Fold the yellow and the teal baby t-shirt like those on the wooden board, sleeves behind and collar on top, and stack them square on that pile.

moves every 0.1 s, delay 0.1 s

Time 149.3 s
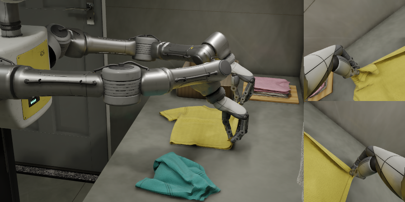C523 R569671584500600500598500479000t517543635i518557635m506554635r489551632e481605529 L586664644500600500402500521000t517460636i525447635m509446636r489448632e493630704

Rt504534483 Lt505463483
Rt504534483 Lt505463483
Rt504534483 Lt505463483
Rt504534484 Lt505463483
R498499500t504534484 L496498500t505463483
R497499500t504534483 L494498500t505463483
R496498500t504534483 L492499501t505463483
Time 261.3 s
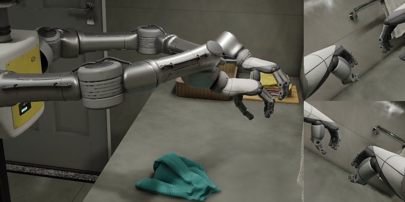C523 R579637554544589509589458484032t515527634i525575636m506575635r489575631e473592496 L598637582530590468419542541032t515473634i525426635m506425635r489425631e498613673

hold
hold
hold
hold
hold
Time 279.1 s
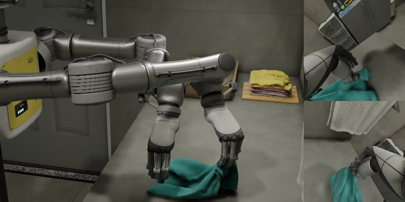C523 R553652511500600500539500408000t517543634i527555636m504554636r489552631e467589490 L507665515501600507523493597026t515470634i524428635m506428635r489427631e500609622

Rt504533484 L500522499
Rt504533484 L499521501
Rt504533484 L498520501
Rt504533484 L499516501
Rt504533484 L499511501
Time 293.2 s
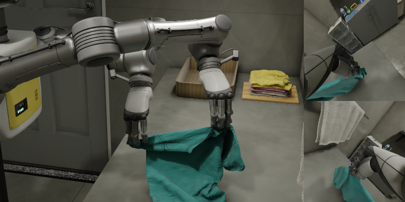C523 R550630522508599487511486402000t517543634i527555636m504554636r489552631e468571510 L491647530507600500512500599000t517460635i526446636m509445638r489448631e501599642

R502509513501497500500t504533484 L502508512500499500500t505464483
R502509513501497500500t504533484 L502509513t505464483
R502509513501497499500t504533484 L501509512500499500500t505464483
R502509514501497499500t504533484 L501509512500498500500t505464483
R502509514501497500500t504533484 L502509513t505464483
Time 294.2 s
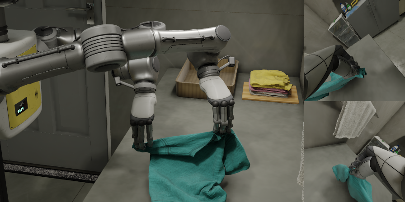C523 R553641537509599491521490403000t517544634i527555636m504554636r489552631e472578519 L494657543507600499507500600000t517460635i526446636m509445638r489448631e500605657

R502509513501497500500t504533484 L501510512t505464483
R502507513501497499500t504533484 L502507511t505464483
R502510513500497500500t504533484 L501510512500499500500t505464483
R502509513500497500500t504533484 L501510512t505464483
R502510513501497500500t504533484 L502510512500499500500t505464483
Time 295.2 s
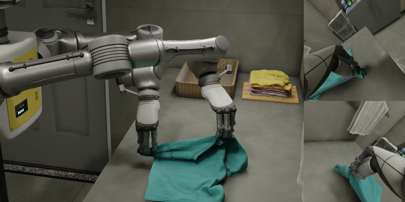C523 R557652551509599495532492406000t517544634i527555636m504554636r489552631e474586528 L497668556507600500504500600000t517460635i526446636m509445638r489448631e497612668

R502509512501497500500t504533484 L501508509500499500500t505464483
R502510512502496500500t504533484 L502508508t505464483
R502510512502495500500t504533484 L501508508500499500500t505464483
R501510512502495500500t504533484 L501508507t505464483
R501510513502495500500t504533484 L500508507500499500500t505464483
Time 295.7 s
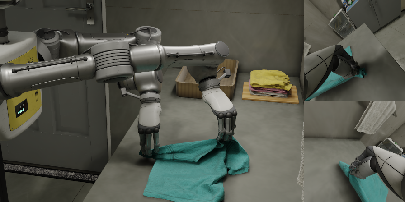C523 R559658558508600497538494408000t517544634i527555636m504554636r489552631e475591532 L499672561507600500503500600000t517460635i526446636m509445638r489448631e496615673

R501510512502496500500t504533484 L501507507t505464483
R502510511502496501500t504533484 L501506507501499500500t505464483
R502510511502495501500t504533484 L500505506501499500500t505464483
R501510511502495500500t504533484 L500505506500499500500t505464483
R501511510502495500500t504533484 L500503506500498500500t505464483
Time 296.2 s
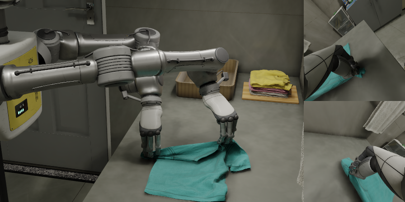C523 R560664565506600501546498411000t517544634i527555636m504554636r489552631e475595536 L500676565507600500501500600000t517460635i526446636m510445638r489448631e494617677

R501512510501495500500t504533484 L500501506t505464483
R501513510501495500500t504533484 L500501505500498500500t505464483
R501512509501495500500t504533484 L500501504500497500500t505464483
R501511508500495499500t504533484 L500500504t505464483
R500511507500496499500t504533484 L500499503501498500500t505464483
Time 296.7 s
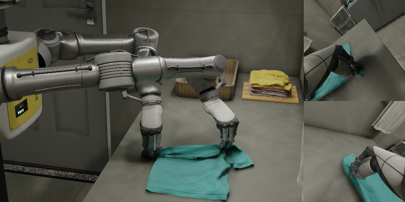C523 R561671571506600504554500416000t517544634i527555636m504554636r489552631e476600540 L500677567507600500497500600000t517460635i526446636m509445638r489448631e493618680

R499509505500497500500t504533484 L500498502501498500500t505464483
R499506503500497500500t504533484 L499498501500498500500t505464483
R499502501t504533484 Lt505464483
R499500500t504533484 Lt505464483
Rt504533484 Lt505464483
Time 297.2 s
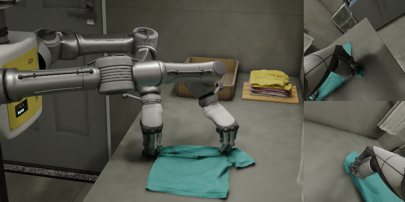C523 R562675574506600504559500419000t517544634i527555636m504554636r489552631e475603541 L500676569507600500494500600000t517460635i526446636m510445638r489448631e492618681

Rt504533484 Lt505464483
Rt504533484 Lt505464483
Rt504533484 Lt505464483
Rt504533484 Lt505464483
R498499498t504533484 L499500498t505464483
Rt504533484 Lt505464483
R499499498t504533484 Lt505464483
Rt504533484 Lt505464483
Rt504533484 Lt505464483
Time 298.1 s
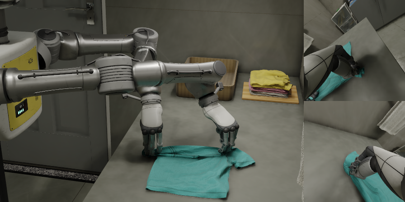C523 R562675573506600504559500419000t517544634i527555636m504554636r489552631e476603541 L500677568507600500494500600000t517460635i526446636m509445638r489448631e493618681

Rt504531485i494481491m501491495 L499499500t504466484i494518492m496513493r500499500
R498499500t501518492i496492496m502500498r499508501 L499499501t502479491i497506497m497504495r500492501
R497499502500500501500t499496498i499508499m502513499r499520502 L499500502t499501498i500490500m498489498r500482502
Rt497483500i500517499m502518500r500521500 L499500503500500501500t498513499i499484500m499482499r500480500
R498499502t497480501i499517500m501517500r500515500 L499499503t497516500i500480500m499484500
R498499502499500500500t497484501i500513500m500512501r500507499 L499499503t498515501i499482499m500488500r500492499
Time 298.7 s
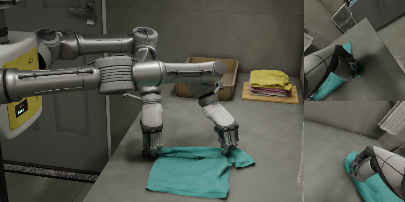C523 R562675574505600504559500419016t516535634i525567635m507568635r488571632e475603542 L501677570506600500494500600015t516465634i525436635m507432636r489430632e492618682

Rt499495500i500504500m500505500r500503499 L499499502t499505500i500492500m500495500
R498498501m500501500 L499499503500500501500i500499500m500498500
R497498502500500501500 L499499503t500499500i500502500
R497499502 L499500503t500499500
R497499502 L499500503500500501500
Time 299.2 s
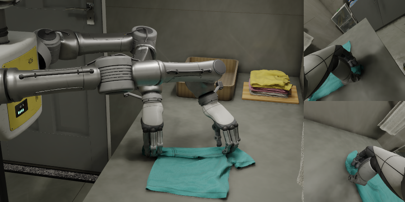C523 R561675576504600503559500419033t515526634i525575636m507575635r489575631e475604544 L500677572505600500494500600033t514474634i525425635m506425635r489425632e491617684

R498499502499500500500 L499499503
R498498501 L499499502
hold
R498499499
hold
hold
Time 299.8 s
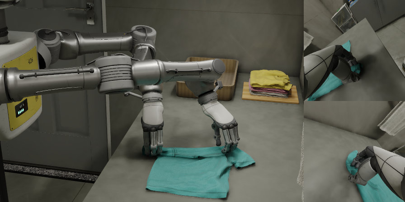C523 R561675576503600502559500419033t515526634i525575636m507575635r489575631e475604545 L500677573504600500494500600032t515474634i525426635m506425635r489425632e491616685

R498494502500500501500 L500495503500499501500
R497489504500499501500 L500491507500498501500
R496484507499498501500 L501487510500497501500
R495481507498497502500 L501484512500497502500e495483510
R493479504499496502500 L502483512500495502500
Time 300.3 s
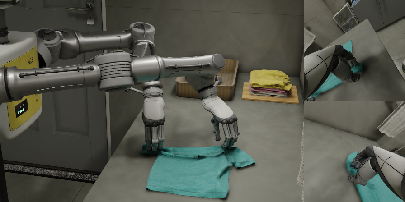C523 R560670579501600501561500420033t515526634i525575636m507575635r489575631e474602547 L501673576502600500491500600032t515474634i525426635m506425635r489425632e489614688

R490479498500494501500 L502483511500493501500
R488481491500492500500 L502484509500491501500
R487481485500492500500 L503484508500491500500
R484482479500492500500 L503485507501491500500
R482483476500492501500 L503486506501491500500
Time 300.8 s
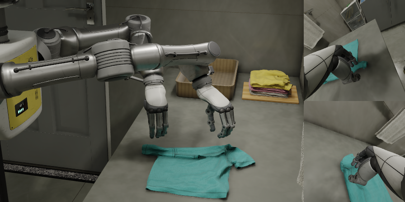C523 R555661575501600500570499429033t515526634i525575636m507575635r489575631e475591537 L503664582500600500477501597032t515474634i525426635m506425635r489425632e486607694

R482485473500492501500 L504487505500491500500
R482486471501491501500 L504488505500491500500
R481488470500491501500 L504489504500491500500
R481490470500492501500 L503491502500491500500
R481493472500492501500 L503492501500491500500
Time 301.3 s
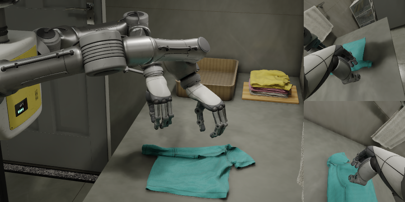C523 R545653559500600500582499442033t515526634i525575636m507575635r489575631e470577509 L506658585500600499459500591032t515474634i525426635m506425635r489425632e484604696

R481496475500492500500 L503494500501490500500
R481498476500493500500 L503494499500489499500
R481499477500494501500 L502495499500489499500
R481500478500494501500 L502496499500489500500
R480500478500494501500 L502496498500489500500
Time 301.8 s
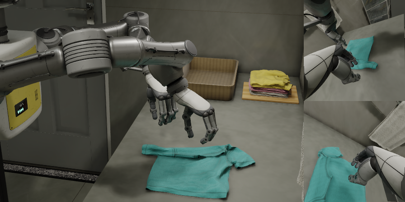C523 R535652547501600500589499454033t515526634i525575636m507575635r489575631e463573492 L508655585500600499442500581032t515474634i525426635m506425635r489425632e485605695

R480500478500494501500 L501496498501489500500
R480500478500493500500 L501496498501489500500
R479500478500494500500 L502496498500489499500
R478500478500494501500 L502496498500489499500
R478501479500494501500 L502497498500489500500
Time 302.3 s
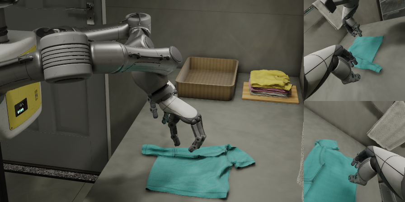C523 R524653535500600500593500464033t515526634i525575636m507575635r489575631e454571477 L509653584500600500426500568032t515474634i525426635m506425635r489425632e487605691

R478503479500494500500 L502498498500489500500
R477504479500493500500 L502498498500489500500
R477503479500493501500 L501498498500489500500
R479503481500495501500e481500480 L501498498501490500500e506497490
R482503484501496500500e483500484 L501498498501492499500
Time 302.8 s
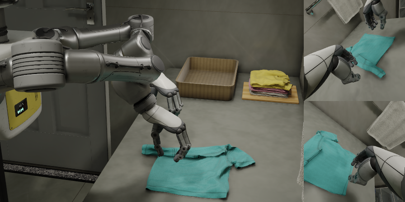C523 R514655525500600500597500475033t515526634i525575636m507575635r489575631e444571465 L511653583500600499415500553032t515474634i525426635m506425635r489425632e489606688

R486503489500496500500 L501498498500494499500
R490502492 L500500499500496500500
R494501496500499501500 L500500500500498500500
L499499501500499500500
L499499500
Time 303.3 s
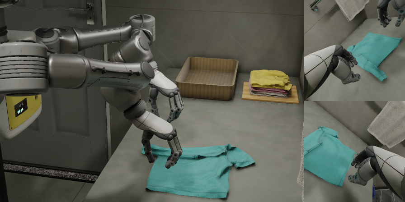C523 R508656520500600500598500479033t515526634i525575636m507575635r489575631e438571459 L511653583500600500411500545032t515474634i525426635m506425635r489425632e491605684

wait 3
R500499501 L499499501
hold
R500499501
hold
hold
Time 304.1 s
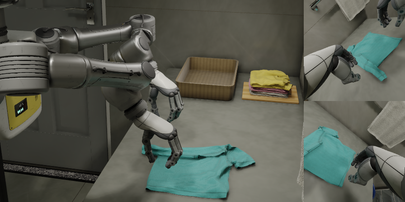C523 R509656521500600500598500479033t515526634i525575636m507575635r489575631e438571459 L511653583500600500411500545032t515474634i525426635m506425635r489425632e491605684

hold
R498499499 L500499497t499503500i500496500m500497500r500496500
R497500498500499499500 L501500494500499500500t499507500i500493500m500493500r500493500
R497501497 L503500489499498500500t498510500i500490500m500490500r500490500
R497501496500498500500 L505500486499497500500t498511500i500489500m500489500r500489500
R496501496 L506502483499496501500t498511500i500489500m500489500r500489500
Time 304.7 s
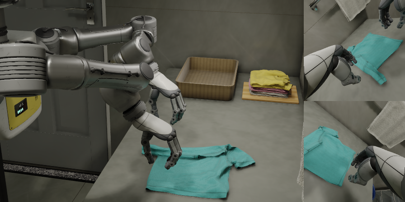C523 R508657520500600500598500481033t515526634i525575636m507575635r489575631e437571458 L513653579500600499410500543048t513481634i525417635m506417636r488417632e492606682

R495501495500498500500 L507503481498496501500t498511500i500489500m500489500r500489500
R495501495500498500500 L507504481498496500500t498511500i500489500m500489500r500489500
R496502496500498500500 L506505482498496500500t498511499i500489500m500489500r500489500
R496502496500497500500 L506506483498496500500t498511499i500489500m500489500r500489500
R496501495 L507506484498496500500
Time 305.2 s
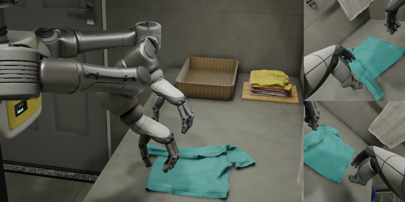C523 R506658517500600500599500485033t515526634i525575636m507575635r489575631e434572456 L517655569498600496407500536083t511498634i525399635m506399636r488399632e496609671

R496501496500498500500 L506506484498496500500
R496501497500498500500 L505507485498496500500
R496501496500498500500 L506508485498496500500
R496501496500498500500 L506510485498496500500e503508485
R496501496500498500500 L506512485498497500500e503508483
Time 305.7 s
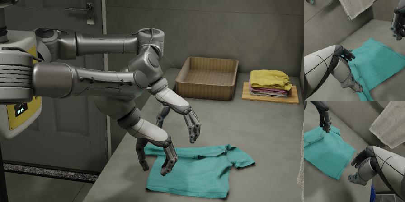C523 R504659515500600500599500488033t515526634i525575636m507575635r489575631e431573453 L520660560498600493404500529095t510504633i525394635m506394636r488393632e499613662

R496501497500498500500 L506513485498497499500
R496501497500498500500 L505515486497496499500
R497500497500498500500 L505516488497496499500
R497500498500498500500 L503517492498496499500
L501517496498497500500
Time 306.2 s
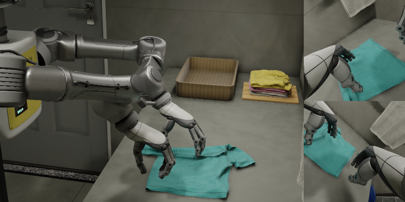C523 R503660512500600500600500493033t515526634i525575636m507575635r489575631e428574451 L524669552499599489402502522095t510504633i525394635m506393636r488393632e500621653

L501516500
L500514502
L499511503
L499508503
L500503502
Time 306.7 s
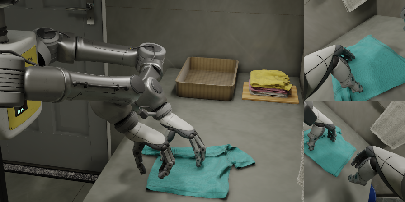C523 R503660512500600500600500493033t515526634i525575636m507575635r489575631e428574451 L524676552499599488402502521095t510504633i525394635m506393636r488393632e499627654

hold
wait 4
L500499502
hold
hold
hold
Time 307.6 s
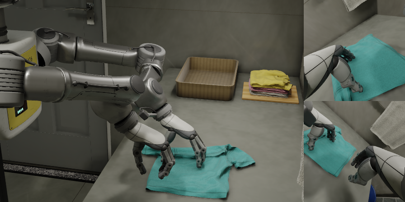C523 R503660512500600500600500493033t515526634i525575636m507575635r489575631e428574451 L524677553499599488402502521095t510504633i525394635m506393636r488393632e499627654

L499499503
L500499506e500497504
L501499510e499497509
R499499501 L502498513e498499513
L503499517e497500515
L503500519e497498516
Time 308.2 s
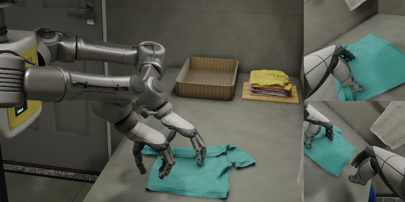C523 R503660512500600500600500493033t515526634i525575636m507575635r489575631e428574451 L525676557499599488402502521095t510504633i525394635m506393636r488393632e498626660

L503499519
L503499518
L503499519
L503499519
L503499519
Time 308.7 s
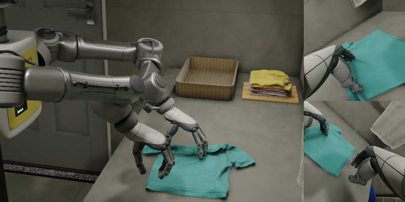C523 R503660512500600500600500493033t515526634i525575636m507575635r489575631e428574451 L527676567499599488402502521095t510504633i525394635m506393636r488393632e496625669

L503499519
L503499519
L503499519
L503499519e495494514
L503499518
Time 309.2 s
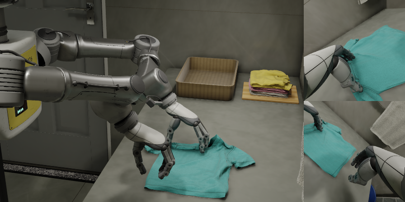C523 R503660513500600500600500493033t515526634i525575636m507575635r489575631e428574451 L529676577499599488402502521095t510504633i525394635m506393636r488393632e493623679

L503499518
L503499519
L503498519
L503498519
L503499518
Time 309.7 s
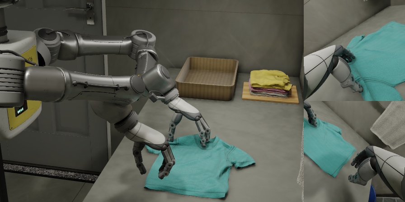C523 R503660513500600500600500493033t515526634i525575636m507575635r489575631e428574451 L532676587499599488402502521095t510504633i525394635m506393636r488393632e489621688

L503499518
L503498520
L503497521e491493515
L503498521e491491515
L502498520
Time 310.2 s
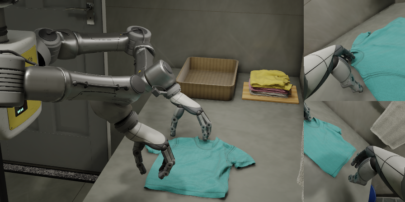C523 R503660513500600500600500493033t515526634i525575636m507575635r489575631e428574451 L534676596499599488402502521095t510504633i525394635m506393636r488393632e485619694

L502497518
R499499500 L501496516
L499495512501500500500
L497491509502500500500
L495486508502500500500
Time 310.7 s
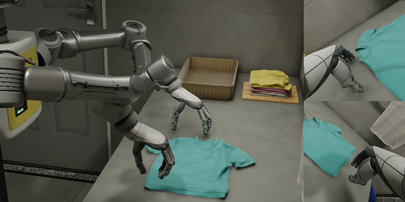C523 R503660513500600500600500493033t515526634i525575636m507575635r489575631e428574451 L534674606499599488402501521095t510504633i525394635m506393636r488393632e480614702

L492483508502500500500
L491481507503500500500
L490480505
L490482504502500500500
L489485502502500500500
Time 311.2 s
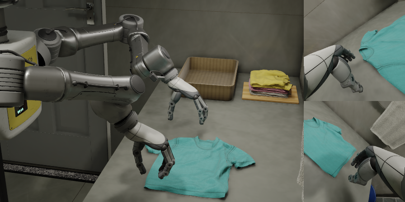C523 R503660513500600500600500493033t515526634i525575636m507575635r489575631e428574451 L530665610499600492402501521095t510504633i525394635m506393636r488393632e477608705

L489487498503500500500
L489488496
L488488493502500500500
L487489491502500500500
L487489488502500500500e509493489
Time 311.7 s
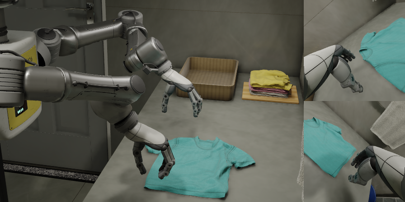C523 R503660513500600500600500493033t515526634i525575636m507575635r489575631e428574451 L525659608499600496402500521095t510504633i525394635m506393636r488393632e479604703

L487490486502500499500e510493487
L487492486502500499500
L488493487502500500500
L491494489
L493496492501500500500
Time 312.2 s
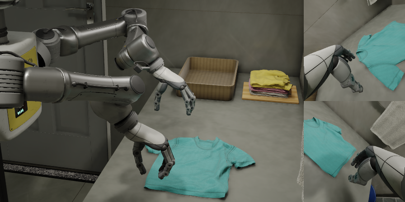C523 R503660513500600500600500493033t515526634i525575636m507575635r489575631e428574451 L519655602500600499402501520095t510504633i525394635m506393636r488393632e483602697

hold
L498499499
hold
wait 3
L499500500
hold
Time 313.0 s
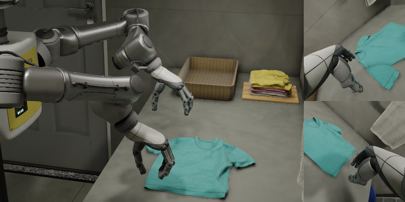C523 R503660513500600500600500493033t515526634i525575636m507575635r489575631e428574451 L517654600500600500402500520095t510504633i525394635m506393636r488393632e485602695

hold
hold
R499499502 L497500498500499500500t501495500i500504500m500503500r500502500
R499500504 L495501497t501492501i500507500m500506500r500506500
R500500506500501500500 L493502495500498500500t502490501i500510500m500509500r500509500
R500501508500502499500 L491503494500496499500t502489500i500510500m500510500r500510500
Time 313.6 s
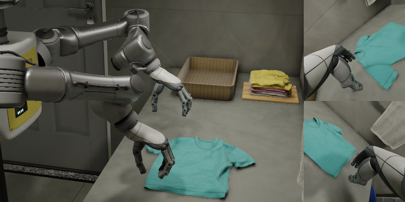C523 R503660514500600500600500493033t515526634i525575636m507575635r489575631e428574451 L516654599500600500402500519084t511499634i525399635m506398636r488397632e485602694

R500501509500502499500 L489504493500495499500t502490500i500510500m500511500r500511500
R499502510500502499500e513498509 L488506492500495500500t501491500i500510500m500511500r500511500
R499503511500502499500e514498510 L488507492500495500500t501491500i500511500m500511500r500511500
R500504510499503499500e513501508 L489507493500495499500t502490500i500511500m500511500r500511500
R499505509500503500500 L490507493500495499500t501491500i500511500m500511500r500511500
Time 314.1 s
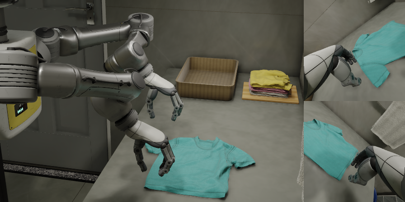C523 R503662519501600500599499489033t515526634i525575636m507575635r489575631e433573455 L511658595501600500401501510053t513484634i525416636m506415636r488414632e489605688

R499504508500502500500 L490507493500495500500t501492500i500505500m500506500r500505500
R499505508500502500500 L491508494500495500500t500498500i500503500m500504500r500504500
R499506507500503499500 L491509494500495499500t500497500i500501500
R499506507500503499500 L492509494500495499500t500497499i500504499m500503499
R499506506 L493509495500494500500t500499500i500501500m500501500
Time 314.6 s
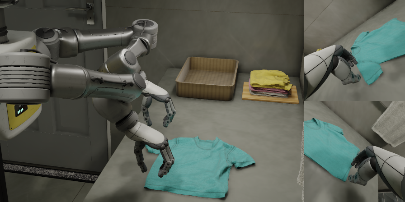C523 R503665523502600500599498484033t515526634i525575636m507575635r489575631e439575458 L506663591503600500400503501036t514476634i525424635m506424636r489423632e493609680

R499506505500502500500 L494509497500494500500
R499507504500503499500 L494510497500495499500t500501500
R499507503 L494510497500496499500
R499507503500501500500 L495510498500497500500
R499509502499501500500 L496511498500497500500
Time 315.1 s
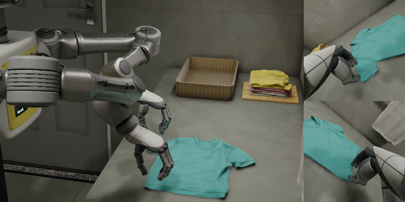C523 R503669525503600500598498480033t515526634i525575636m507575635r489575631e443578461 L503669589503600500400503491034t514475634i525425635m506424636r489424632e496616674

R498510502 L497512498
R498511502500501500500 L497512498500498500500
R499511502 L497512499
R499511501 L497512499500498500500
R499509501 L498511500e500505497
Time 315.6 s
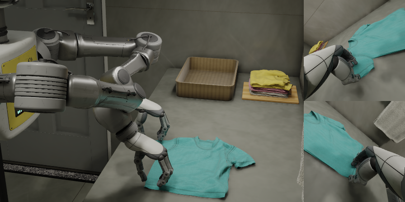C523 R503676526502600500598498478033t515526634i525575636m507575635r489575631e446582462 L502676588503600500401503487034t514475634i525425635m506424636r489424632e496622671

R499507501 L498508500500499500500
R499505500500501500500 L499504500
R499502500 L499502500
hold
Lt500500501
hold
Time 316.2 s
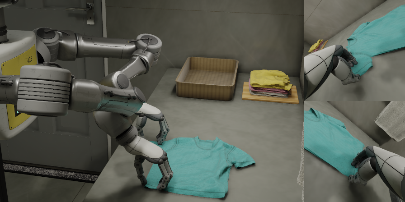C523 R503677526503600500597497478033t515526634i525575636m507575635r489575631e447584462 L502678588503600500401503486034t514474634i525425635m506424636r489424632e496622670

Rt500501500i500498500m500499500r500499500 Li500502500m500502500r500503500
R500502500t501504500i500495500m500496500r500495500 L500502501t501496500i500505500m500505500r500506500
R501502500 L501502501t501495500i500505500m500505500
R501502500t501505500i500494500m500496500r500495500 L502502501t501494500i500505500m500505500r500506500
R501502500t501504500i500494499m500496500r500495500 L502502501t501494500i500506500m500505500r500506500
R501502500i500494499m500496500r500495500 L502502501t501494500i500506500m500505500r500506500
